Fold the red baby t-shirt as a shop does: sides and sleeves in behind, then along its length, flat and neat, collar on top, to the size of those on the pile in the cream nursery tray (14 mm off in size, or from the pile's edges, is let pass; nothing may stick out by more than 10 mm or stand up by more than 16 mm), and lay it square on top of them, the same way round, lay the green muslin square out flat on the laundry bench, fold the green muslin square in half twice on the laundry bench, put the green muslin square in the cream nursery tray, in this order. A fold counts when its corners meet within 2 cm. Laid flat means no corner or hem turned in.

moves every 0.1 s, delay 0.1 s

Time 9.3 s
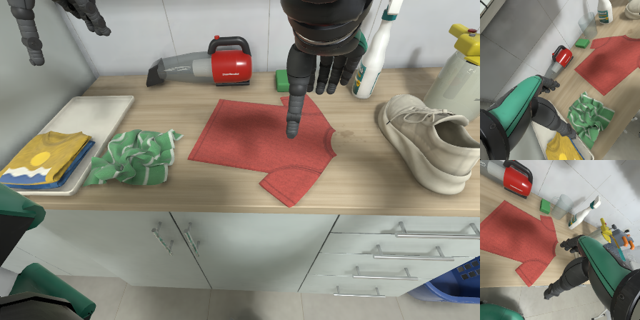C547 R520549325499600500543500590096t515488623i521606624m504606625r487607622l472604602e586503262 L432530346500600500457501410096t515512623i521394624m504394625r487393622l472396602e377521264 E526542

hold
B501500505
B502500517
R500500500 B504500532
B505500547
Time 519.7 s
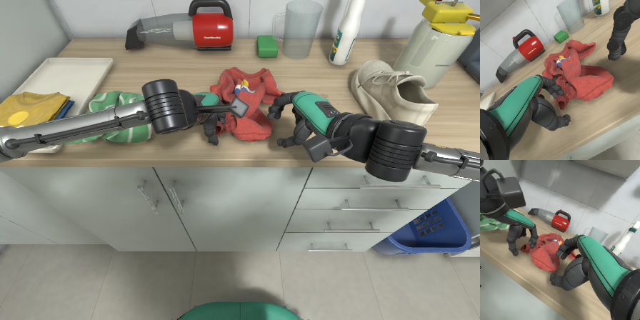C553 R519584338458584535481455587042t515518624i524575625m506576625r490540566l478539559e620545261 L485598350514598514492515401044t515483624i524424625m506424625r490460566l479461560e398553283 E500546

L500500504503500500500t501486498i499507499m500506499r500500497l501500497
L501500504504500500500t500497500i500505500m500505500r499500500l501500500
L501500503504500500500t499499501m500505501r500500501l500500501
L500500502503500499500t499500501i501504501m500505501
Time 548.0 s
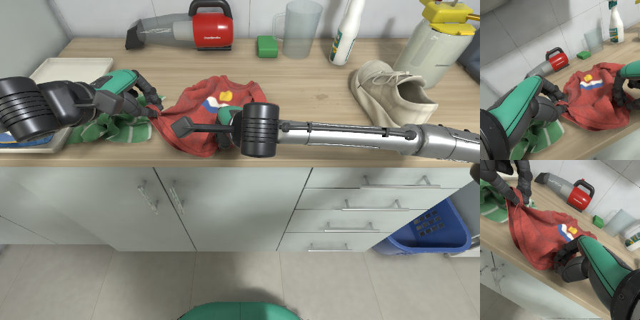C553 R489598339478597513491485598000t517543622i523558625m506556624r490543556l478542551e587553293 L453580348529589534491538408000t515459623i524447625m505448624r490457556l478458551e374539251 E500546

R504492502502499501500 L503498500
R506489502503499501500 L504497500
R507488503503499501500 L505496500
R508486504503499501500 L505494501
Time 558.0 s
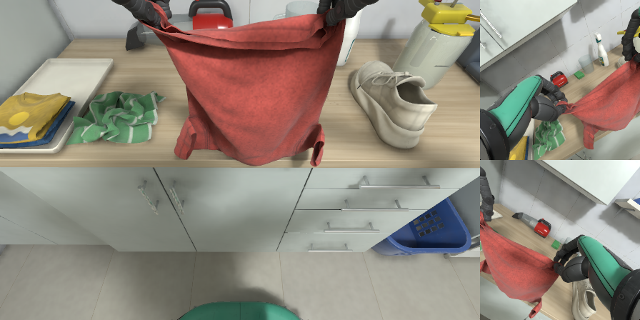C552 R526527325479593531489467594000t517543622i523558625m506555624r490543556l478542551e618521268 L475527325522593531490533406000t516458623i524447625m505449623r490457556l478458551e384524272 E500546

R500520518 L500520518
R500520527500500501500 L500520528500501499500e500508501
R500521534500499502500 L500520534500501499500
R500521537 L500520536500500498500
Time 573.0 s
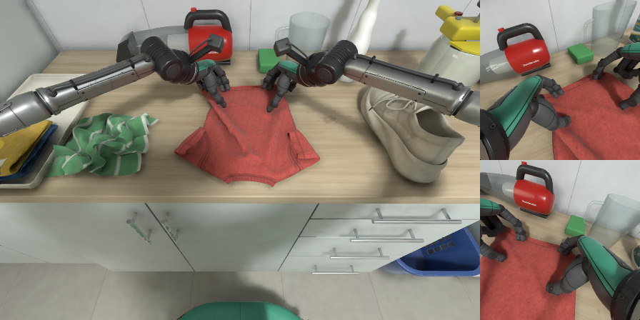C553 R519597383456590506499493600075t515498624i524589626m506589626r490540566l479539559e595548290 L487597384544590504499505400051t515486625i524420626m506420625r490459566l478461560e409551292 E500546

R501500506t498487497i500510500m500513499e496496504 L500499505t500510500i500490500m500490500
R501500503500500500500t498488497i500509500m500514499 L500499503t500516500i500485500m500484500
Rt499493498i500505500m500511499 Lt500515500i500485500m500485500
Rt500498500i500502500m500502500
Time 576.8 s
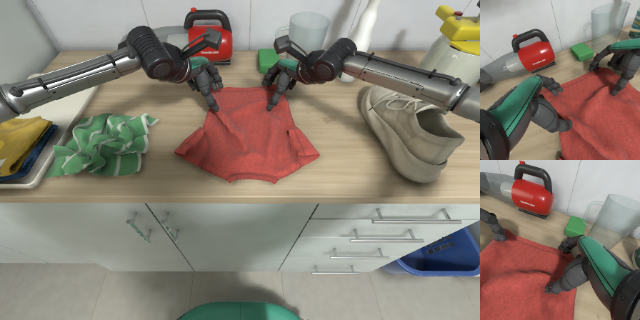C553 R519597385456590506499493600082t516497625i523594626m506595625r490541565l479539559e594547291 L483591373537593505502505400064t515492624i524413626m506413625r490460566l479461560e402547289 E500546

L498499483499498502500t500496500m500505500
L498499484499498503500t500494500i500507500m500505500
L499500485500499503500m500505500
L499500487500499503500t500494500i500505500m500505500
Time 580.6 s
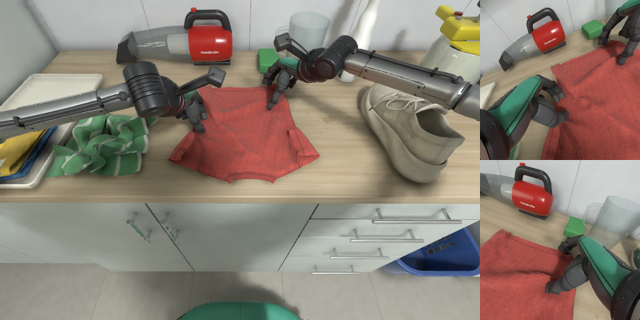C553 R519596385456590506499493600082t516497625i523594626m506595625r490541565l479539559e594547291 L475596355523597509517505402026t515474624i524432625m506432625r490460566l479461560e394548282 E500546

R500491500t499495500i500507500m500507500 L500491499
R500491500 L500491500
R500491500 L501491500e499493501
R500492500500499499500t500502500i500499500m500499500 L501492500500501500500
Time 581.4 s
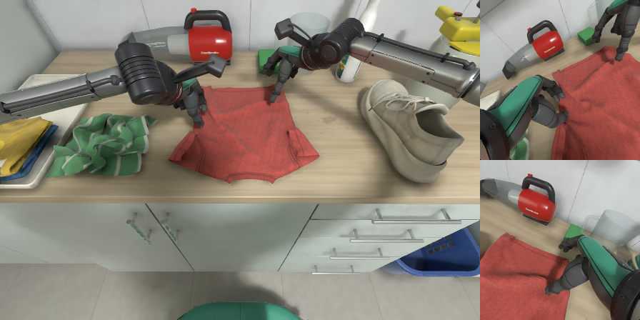C553 R519589385461592505491490599089t515495625i523599626m506599625r490540566l478539560e594544292 L475590355519598509508508401027t515475624i524432625m506432625r490460566l479461560e394545283 E500546

R502492499504490492500t500503500i500497500r500501500l501500500 L504494495503512507500
R503492498504489492500t500502500i500498500 L505494493503512507500
R504492497504489492500t500495499i500501499m500498500r500500501 L505494491503512507500
R505492497504489492500t500500499i500497499m500495500 L506494491503513507500
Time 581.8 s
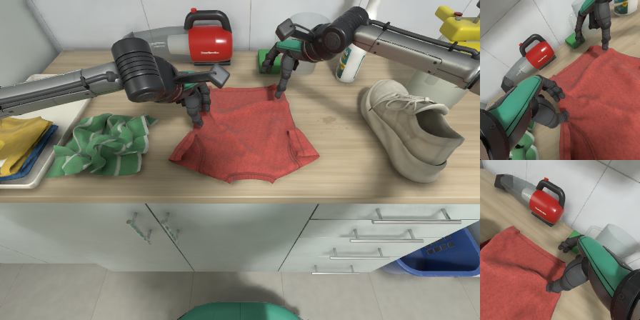C553 R521586384471596506474487596082t515499625i523596626m506596625r490541566l479539559e595541292 L477587352510599510489511401027t515475624i524432625m506432625r490460566l479461560e394543283 E500546

R505492497504489492500m500496500 L508493490503513508500
R505493497504489491500i500495500m500495500 L508494489503513508500
R505493497505488491500t500504500i500496500 L509495488502513508500
R505493497505488491500t500505500i500494500m500495500 L510495488502513508500
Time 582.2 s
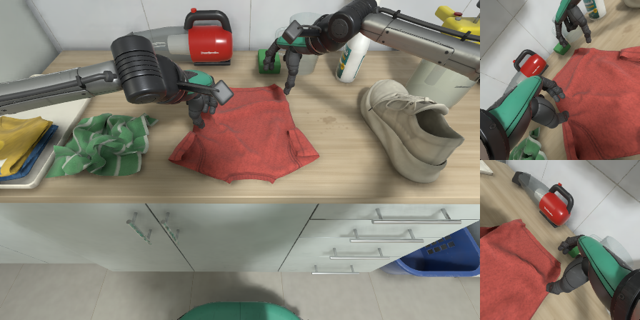C553 R523583383483598508456485589077t515500624i523592625m506591625r490541566l479539560e596539292 L480585348500599514468513406027t515475624i524432625m506432625r490460566l479461560e393541283 E500546

R505494497504488491500m500497500 L511495488503514508500e501492503
R505495497504488491500t500504500i500495500m500496500 L511497488503514507500t500499500
R505496497505489492500t500504500m500497500 L511497489503514507500t500496499m500502499
R504496497505489492500t500504500i500496500m500496500 L512497489503514508500t500499500m500500501
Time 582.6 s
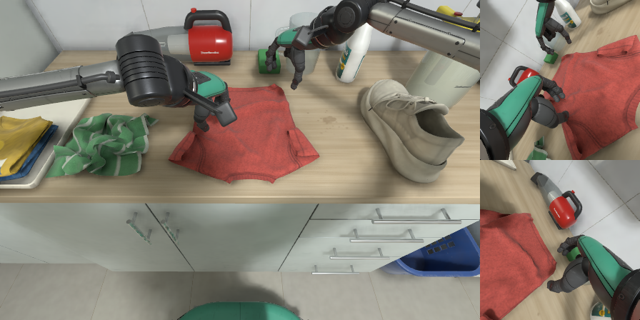C553 R526581382495599513439486578066t515505624i523586625m506587625r490541566l479539560e596537291 L484583343492598519448512415027t515474624i524432625m506432625r490460566l479461560e394538284 E500546

R503497498504488491500t500504500e500494500 L513497490503513508500t500496500i500501500m500502500
R501498498504488491500t500504500i500496500m500496500 L513499491503513508500t500501501m500500501
R500499499505488493500t500504500 L512500492503514506500t500497499m500502499
R501500500505488495500t500504500i500496500m500496500 L512500493504514504500t500501500m500499500
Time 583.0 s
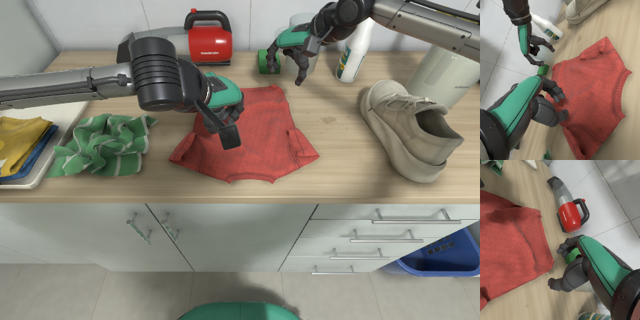C552 R527580381504598520424490565057t515510624i523582625m506582626r490541566l479539560e597536291 L489582340484595526431508429024t515472624i524433625m506434625r490460566l479461560e397537287 E500546

R501501501506487497500t500504500 L514500494505514502500t500501500
R501502501506487499500t500504500 L515501495505514500500m500500501
R502503502505487500500t500501500i500498500m500498500 L515502496505513499500t500497499m500502499
R502504503505487500500t500504500i500496500m500496500 L515502497505513500500t500500501m500501500
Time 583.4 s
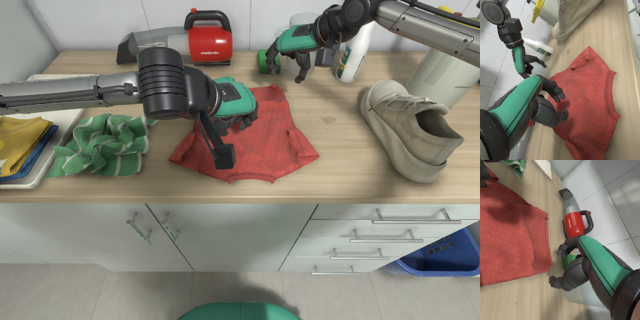C552 R528580382503595530413488548050t515514624i523579625m506579626r490541566l479539560e597538291 L496583338488593536417511445024t515472624i524433625m506433626r490460566l479461560e398537288 E500546

R501505504506488499500i500499500m500498499 L516503498505513500500t500497499m500502499e503499503
R502505505506488499500t501509499i500497500m500496499r500500498l500500498 L517503499504513500500t501493499i500503500m500504499r500500497l500500498
R502506505505488500500t500503500i500497500m500497500r500499500l500499500 L518503500504512500500t500499500i500499500m500500501r499500500l501500500
R502506506505489500500t500503500i500498500m500498500 L518504500505511499500t500496500i500501500m500501500r500500499l500500499
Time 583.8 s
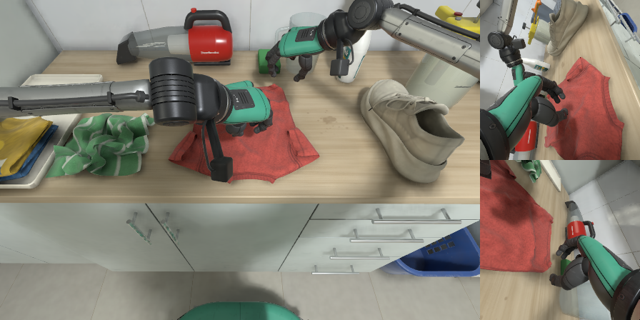C553 R528582385498592538406486529040t515520624i523576625m506575625r490540565l479540559e597541290 L504584337496590544408513464017t516467623i524435625m506437624r490460565l478461559e400537289 E500546

R502506506505490499500t500508499i500495500m500495500r500500499l500500499 L517504500505511499500t499504501m500498501r500500502l500500501
R501507506504490499500t500503500m500497500r500501501l500500501 L517504501504511500500m500499500
R501507506504490500500t500503500i500498500r500501500l500501500 L516504501503510500500i500502500r500500501
R501507506504491500500t500499500i500499500m500499500r500500501l500500501 L516504501503510500500t500501500i500501500m500501500
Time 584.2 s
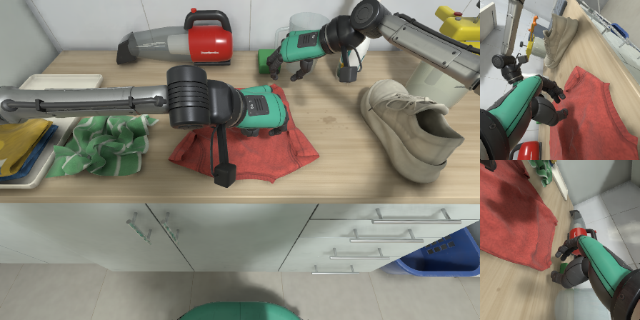C552 R529585388492590543402485513031t515525624i523571625m506571625r490540565l479539559e594545291 L512586338503587550403515480020t515470624i524435625m506435625r490460566l478461559e404539292 E500546

R501506505504492499500t500502500i500499500m500499500 L515504501504509500500t500497499i500499500
R501505505504492499500t500508498i500496499m500496499r500500498l500500498 L514503501504509500500t501492498i500501500m500504499r500500498l501500498
R500505505503493500500t500499500i501500500m501500500r499500500l501500500 L512503501503508499500t500501500m500501500r500500499l501500500
R500505504503494500500t500505499i500497499m500497499r500500499l500500499 L511503502502506499500t500503501m500499500r500500501
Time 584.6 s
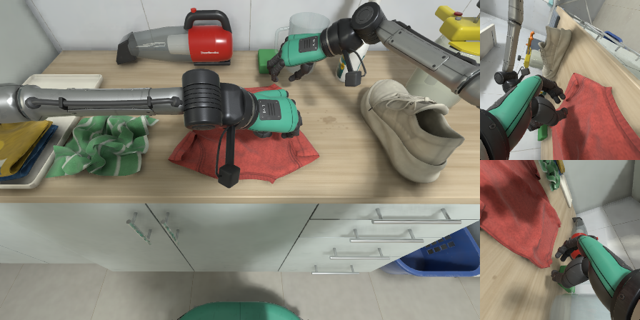C553 R529588390487587547401485500025t515529623i523569625m506569625r490540565l479539558e591548293 L518587339510584553401515495014t515466623i524435625m506438625r490460565l479461559e408539294 E500546

R500504502t500496501i500500501m500500501r500500502l500500501 L507502501501504500500r500500501l500500501
Rt500503500i500499500m500498500r500500501 L502500500
Rt501510498i499496499m500495499r500501498l500500498
Rt500497501i500501500m500501500r500500501l500500501
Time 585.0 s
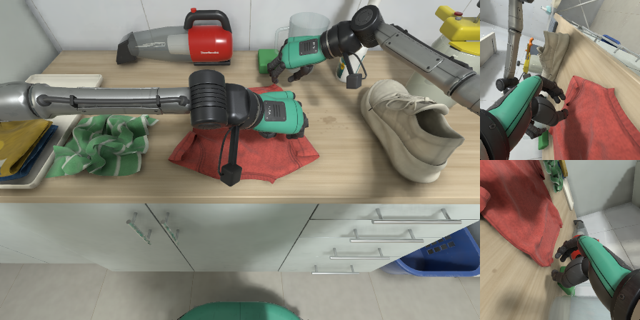C553 R529589391485586548401485495024t515528624i524568625m506568625r490540566l478539559e589549294 L521588339513583554401516500019t515470624i524437625m506436625r490460566l479461559e410539295 E500546

Ri500501501m500502501r500500501
hold
R500499500
R500498501t500499500
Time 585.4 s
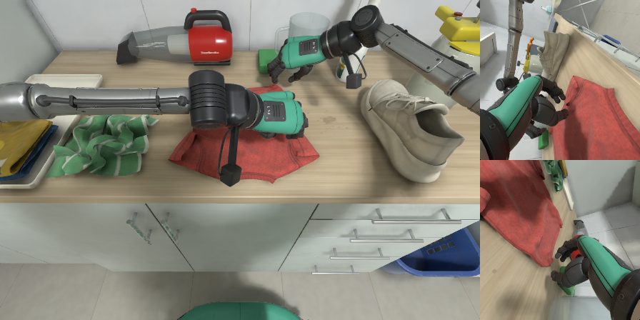C553 R529589391485586548401485495028t515525625i523568626m506569625r490540566l478539560e589549294 L521588339513583554401516500019t515470624i524437625m506436625r490460566l479461559e409539295 E500546

hold
hold
hold
R500503499500501500500 L501505500500502500500t500498500i500499501
R499505499500502500500 L502510500499504499500t501494499i500501500m500502499r500500499l500500499
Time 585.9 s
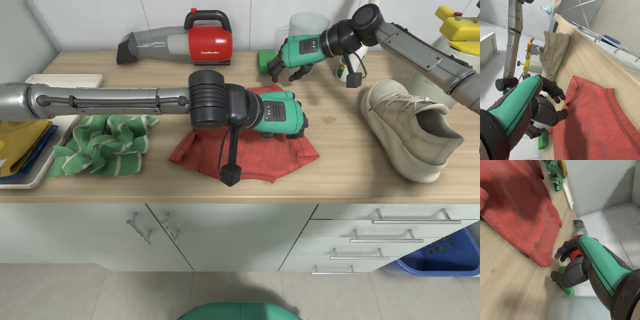C553 R529589391485586548401485495028t515525624i523568626m506569625r490540566l478539560e588549294 L521588339513583554401516500019t515470624i524437625m506436625r490460566l479461559e409539295 E500546

R499507499500503500500e504499498 L502511500499505498500t500498500i500501500m500502500r500499500l501500500
R499508499500504500500i500501500 L502510500500504498500t500498500m500501500r500499500
R499509498500504500500 L501510500500503498500t500494498i500504499m500503499r500500499l500500499
R498510498500504500500 L500509500500502498500t500501500i500501500m500500501r500501500l500500501
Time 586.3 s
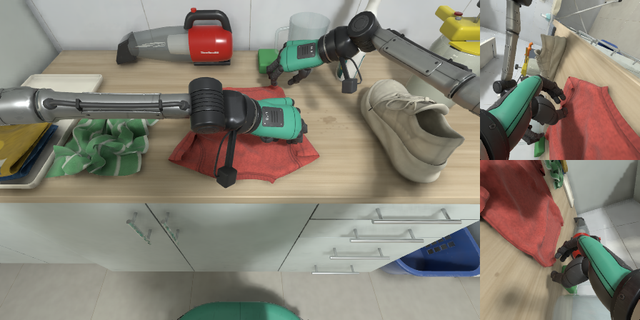C553 R529592391487586549401485500028t515525624i523568626m506569625r490540566l478539560e590549293 L522592339518583552402518506015t515467624i524437625m506437625r490459566l479461559e410540295 E500546

R498509499500504500500 L499508500500501497500t500494498i500503499m500503499r500500499l500500499
R499508499500504500500 L500507500500501497500t501489497i499505499m500505498r500500497l500499498
R499507498500504500500 L500506500500500496500t500502501i500499501m500501500r500500501l500500501
R499506498500503500500 L500506499499500496500t500498500i500501500m500502500r499500500l501500500
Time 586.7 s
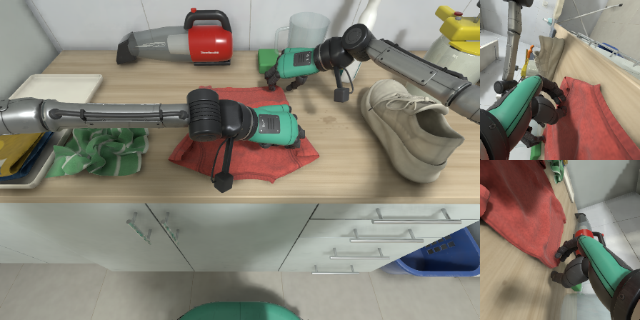C553 R528596391490586550401485506029t515525624i523569626m506569625r490540566l478539560e591551292 L522596339523583552403522508005t516461622i523441624m506441624r490460565l479461558e409543294 E500546

R500504499 Lt499508503i501498501m500498502r500500502l500500502
R500501500 Lt499508501i500496500m500496501l500500501
L501500500501500502500m500495501
L503500500501500505500t500504500i500498500m500498500
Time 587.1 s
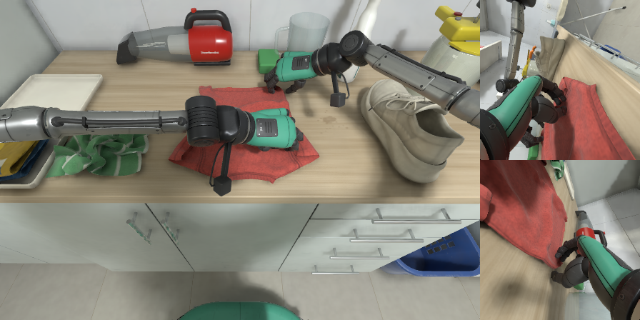C552 R528597390491586550401485509028t515525624i523569626m506569625r490540566l478539560e591551292 L522598339525582551404525508010t515465624i524440625m506440625r490460566l479461559e408545294 E500546

L505500500500501505500t500507500i500495500m500494500e509490507
Rt501499500 L506500500500501504500t501504500i500498500m500497500e509491506
L505499500500500504500t501509500i500492500m500492500e508494505
L505500499500500504500t501504500i500498500m500498500e507496504
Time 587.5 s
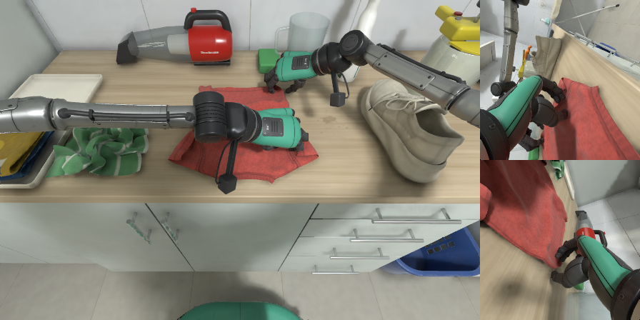C552 R528598390491586550401485509028t515525624i523569626m506569625r490540566l478539560e591551292 L524598339521583551402519509023t515472624i524434625m506434625r490460566l479461560e412542296 E500546

L505500499501500503500t500508500i500493500m500493500e507498504
L505500500501500502500t500505500i500498500m500498500
L505500500500500502500t500510500i500492500m500492500
L504500500500500502500t501506500i500497500m500498500
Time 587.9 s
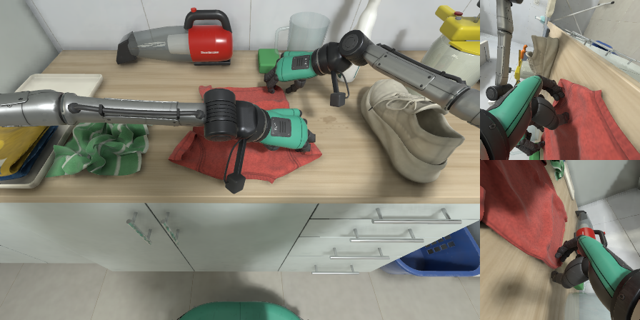C553 R528597390491586550401485509029t515525624i523569626m506569625r490540566l478539560e591551292 L526598339517584552401514509036t515479624i524428625m506428625r490460566l479461560e415541298 E500546

Rt501499501 L505500499500501502500t501511500i500493500m500493500
L505500500500500502500t501506500i500497500m500497500
L505500500500500502500t501511500i500492500m500492500
L505500499t501505500i500497500m500497500
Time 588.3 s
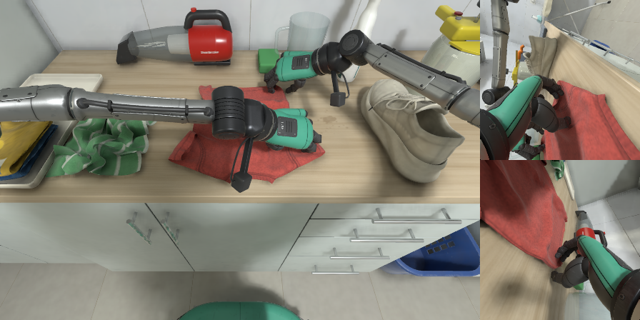C553 R528597390491586550401485509029t515525625i523569626m506569625r490540566l478539560e591551292 L528598339514584552401511509051t515488624i524422625m506422625r490460566l479461560e418540299 E500546

Rt502498500 L505500500500500501500t501509500i500493500m500493500
L505500500500500501500t501505500i500497500m500497500
L505500500500500501500t501509500i500492500m500492500
L505500500501500501500t501505500i500496500m500496500
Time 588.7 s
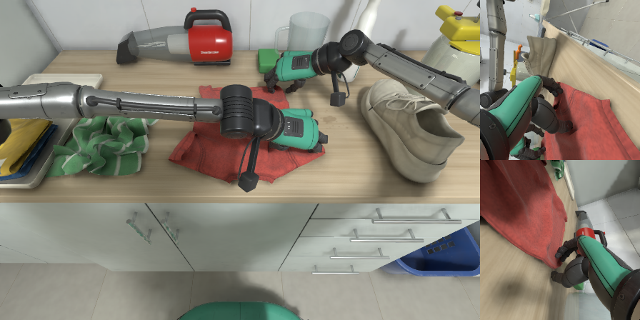C553 R528597390491586550401485509029t515525625i523569626m506569625r490540566l478539560e591551292 L530598338512585552401509509066t515497624i524416625m506416625r490460566l479461560e420539300 E500546

L505500500501500501500t501508499i500492500m500492500
L505500499500500501500t501504500i500496500m500496500
L505500499t501508499i500492500m500492500
L505500499t501512498i500492501m500488500
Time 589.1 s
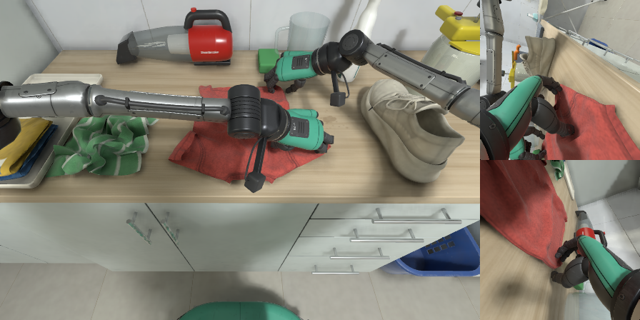C553 R528597390491586550401485508029t515525624i523569626m506569625r490540566l478539560e591551292 L532598338511584552401507509082t515505623i524408625m507408626r490460566l479461560e423539301 E500546

L503500500500500501500t501511497i500489500m500488500
Lt501506498i500493499
Rt502498500 Lt500499500
Lt499496502
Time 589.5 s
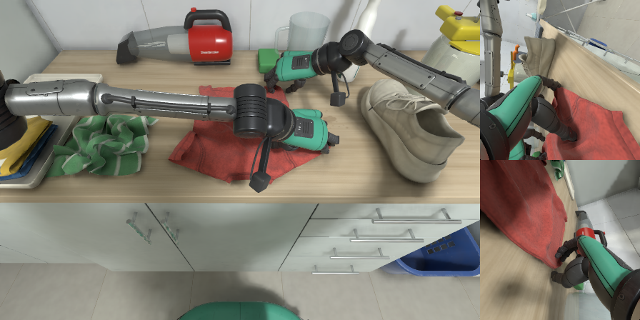C553 R528597390491586550401485508029t515525624i523569626m506569625r490540566l478539560e591551292 L533598338510585552401506509096t517516621i524397625m507396626r490460566l479461560e424539301 E500546

Lt499495502
hold
hold
hold
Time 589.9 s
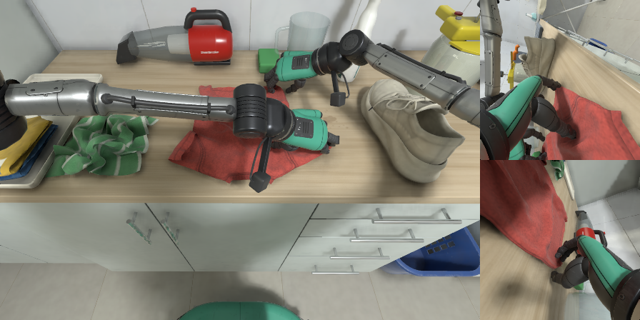C553 R528597390491586550401485508029t515525624i523569626m506569625r490540566l478539560e591551292 L533598338510585552401506509096t516511623i524397625m507395626r490460566l479461560e424539301 E500546

R500501500t501500501i500498500m500499500
R499501500500500501500t501503499i500497499m500498499r500500499l501500499
R498502500t501509498i500494498m500495498r500500497l501500498
R497502501500500502500t501513497i500493498m500493498l501500497
R497501501500500503500t502516496i499492498m500492498r500500497
R498500500500500503500t502511497i499495499r500500497l501500497
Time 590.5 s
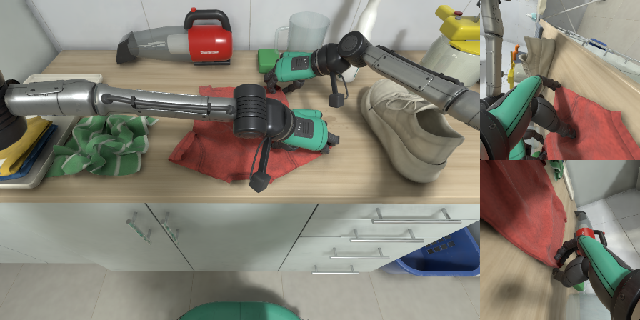C553 R527598390490586550402483508013t515534622i523563624m506563624r490540564l479539558e591552292 L533598338510585552401506509096t515511623i524397625m507395626r490460566l479461560e424539301 E500546

R498499500500500503500t500501500i500498500m500499500r500500497
R499499500500500503500t499496502i500500501r500500497l500500498 Lt499500500
R498499500t499496502m500500501r500500497l500500498
R498499500t500500501i500499501l500500498
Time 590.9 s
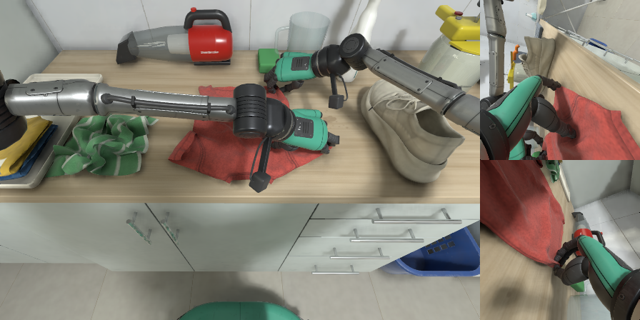C553 R526598390486586550403479508007t516538622i523560624m506560623r490540560l479539555e591553291 L533598338510585552401506509096t515511623i524397625m507395626r490460566l479461560e424539301 E500546

R497499500t500502500i500498500m500498500r500501497l500501498
R497499500500500499500t501504499i500497499m500497499l500501498
R497499500t500504499i500497499m500497499
R497499500500500498500m500497500r499501499l500501499
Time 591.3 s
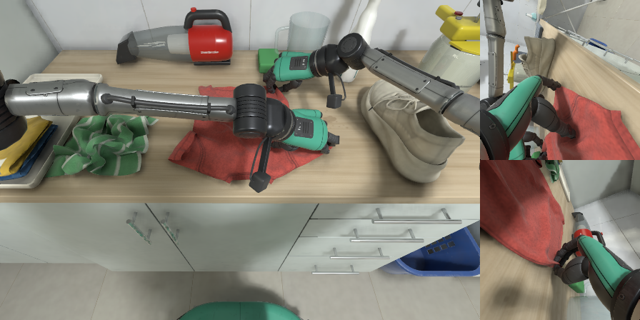C553 R525598391487586550402480509002t516540622i523557624m506558623r490541557l479540552e590553292 L533598338510585552401506509096t515511623i524397625m507395626r490460566l479461560e424539301 E500546

Rt500503499i500498500l500501499
Rt500503499i500498500m500498500r499501499
Rt501504499i500497499m500498499r500501499l500501499
Rt501504499m500498499r500502499
Rt501505499i499496499m500497499
hold
Rt500506498
